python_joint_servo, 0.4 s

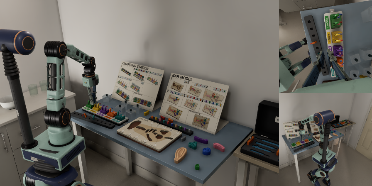R joints -6 8 1 115 0 57 -75, 424 50 124, 0 1 -100, 99 -14 0, 13. Torso joints 289. Base. Camera -1003 -1048 935, 81 42 -40, 44 -90 -5
arm.servo_j([-0.107, 0.140, 0.014, 2.006, 0.007, 0.992, -1.317])
arm.gripper.move(0.013)
torso.move(0.289)
base.move(0.000, 0.000, 0.000)

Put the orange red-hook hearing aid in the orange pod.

arm.servo_j([-0.088, 0.101, 0.127, 2.058, -0.008, 0.986, -2.150])
